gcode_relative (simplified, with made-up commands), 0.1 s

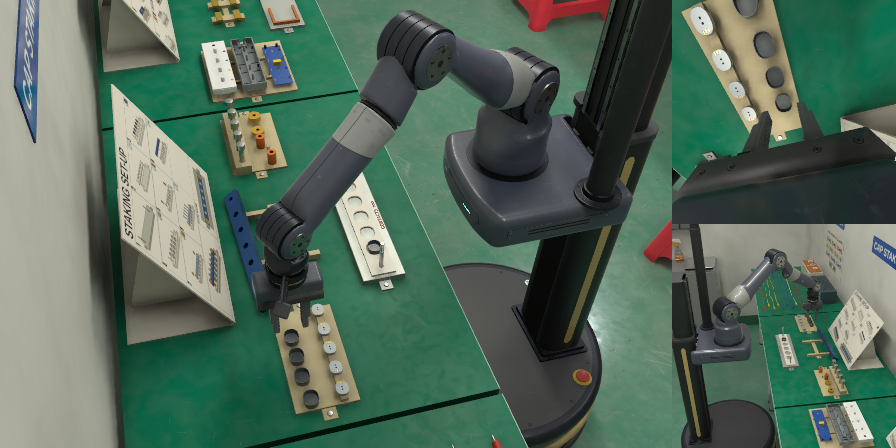R 569 264 857, 0 0 -100, 100 0 0, 39. Base. Camera 698 1082 1925, -18 -68 -71, -97 25 0

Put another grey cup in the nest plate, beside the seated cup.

G91 G1 X0.1 Y0.5 Z-1.3
